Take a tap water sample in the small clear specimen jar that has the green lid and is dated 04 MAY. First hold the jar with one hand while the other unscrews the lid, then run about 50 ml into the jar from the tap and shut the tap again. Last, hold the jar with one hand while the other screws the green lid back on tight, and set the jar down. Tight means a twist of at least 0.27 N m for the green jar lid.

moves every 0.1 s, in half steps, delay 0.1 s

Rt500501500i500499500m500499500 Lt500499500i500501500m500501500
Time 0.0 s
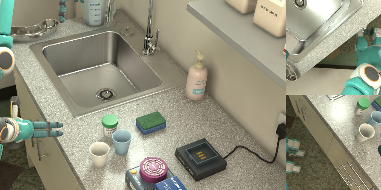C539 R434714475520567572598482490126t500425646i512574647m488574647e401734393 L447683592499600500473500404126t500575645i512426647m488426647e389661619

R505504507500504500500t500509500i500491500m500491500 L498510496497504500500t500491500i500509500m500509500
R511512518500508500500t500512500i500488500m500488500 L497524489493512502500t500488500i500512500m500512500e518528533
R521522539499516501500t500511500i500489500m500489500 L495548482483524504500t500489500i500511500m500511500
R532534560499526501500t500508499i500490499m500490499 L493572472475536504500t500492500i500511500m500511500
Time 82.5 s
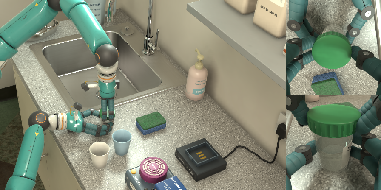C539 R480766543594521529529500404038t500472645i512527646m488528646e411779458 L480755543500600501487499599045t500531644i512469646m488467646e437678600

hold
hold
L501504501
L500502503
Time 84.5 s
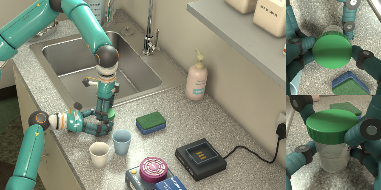C539 R480766543594521528529500404038t500472645i512527646m488527646e411779458 L480756544500600500548500588046t500531645i512469646m488468646e438681602

L500502500501598499500
L500502500503602500500e507514507
L500502500503602500500
L500502500500602500500
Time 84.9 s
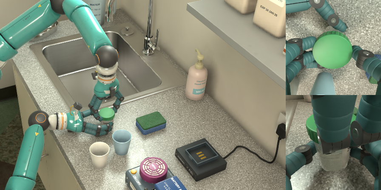C539 R480766543594521528529500404038t500472645i512527646m488527646e411779458 L480756543500600500592500540046t500531645i512470646m488468646e439683604

L500502500500602500500e506514505
L499502501500604500500
L499502501500602500500
L499502501501602499500
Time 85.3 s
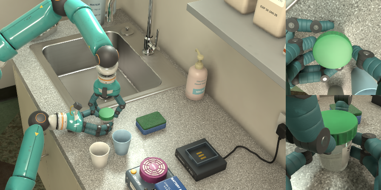C539 R480766543594521528529500404038t500472645i512527646m488527646e411779458 L480756544500600500590500457046t500532645i512470646m488469646e440685605

L500502500501602499500e506514505
L499502501501602501500t500475492i500518495m500518496
L499502501500604500500
L499502501500602500500
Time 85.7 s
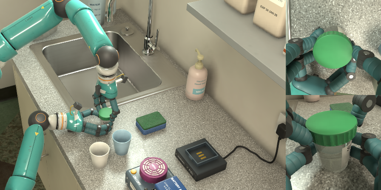C539 R480766543594521528529500404038t500472645i512527646m488527646e411779458 L480757543500600500545500411046t500532645i512470646m488469646e441687606

L499502501500604500500e503512506
L499502501500604500500
L499502501500604500500
L499502501500602500500e503510506
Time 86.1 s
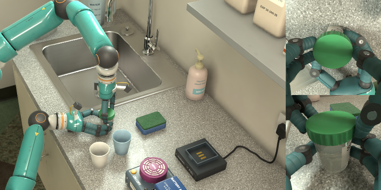C539 R480766543594521528529500404038t500472645i512527646m488527646e411779458 L480757543500600500470500405046t500532645i512470646m488469646e441689606

L499502501500602500500
L499500501500602500500
L499500501500598500500e502508504
L499500501500586500500
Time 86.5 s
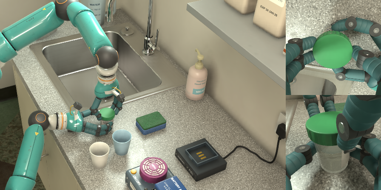C539 R480766543594521528529500404038t500472645i512527646m488527646e411779458 L480757543500600500413500451046t500532645i512470646m488469646e442691607

L500500503500572500500
L500500503501558501500
L500500503501544501500e502508504
L499500501500538500500
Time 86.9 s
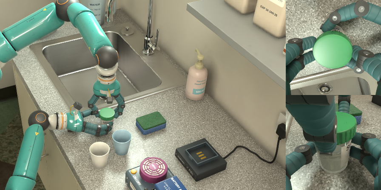C539 R480766543594521528529500404038t500471645i512526646m488526646e411779458 L480757543500600500400500496046t500532645i512470646m488469646e442692607

L499500501500534500500
L500500500500528500500
Ri500484495m500484496 L500500500500520500500
hold
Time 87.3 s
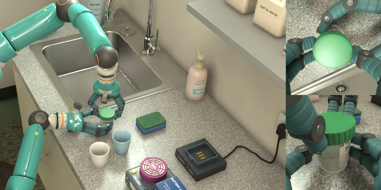C539 R480766543594521528528500404038t500471645i512526646m488526646e411779458 L480757543500600500401500512046t500532645i512470646m488469646e442692607

hold
R499502499t500519494i500488497m500488497 L500500500500498500500t500481495i500514497m500514497
Rt500507498i500496499m500496499 L500498500500494500500t500494498i500505499m500505499
Rt500499500i500501500m500501500 L501498501500490500500t500501500i500499500m500499500
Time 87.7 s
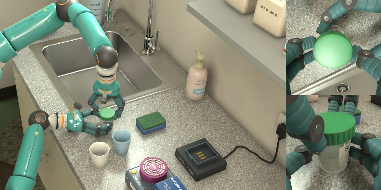C539 R480766543594521528528500404039t500470645i512526646m488526646e411779458 L480757543500600500401500510047t500532645i512469646m488468646e442692607

Rt500498500i500502500m500502500 L501500501500488500500t500502500i500498500m500498500
Rt500497500i500503500m500503500 L500500500500490500500t500502500i500497500m500497500
Rt500497500i500504500m500504500 L500500500500494500500t500503500i500496500m500496500
R497498500t500488500i500512501m500512501 L500498500t500509500i500490500m500491500
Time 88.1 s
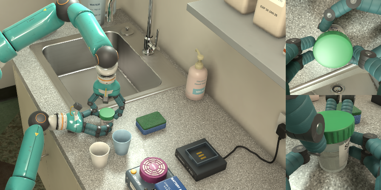C539 R480766543594521528529500404047t500466646i512530646m488530646e410779458 L480757544500600500400500503054t500536645i512465646m488465646e442692607

Rt500490500i500512501m500512501 L500496500t500508500m500493500
R489496498t500493500 L500486500i500494500
R476492494i500505500 L500470500t500502500
R461484489m500502500e495504490 L500450500
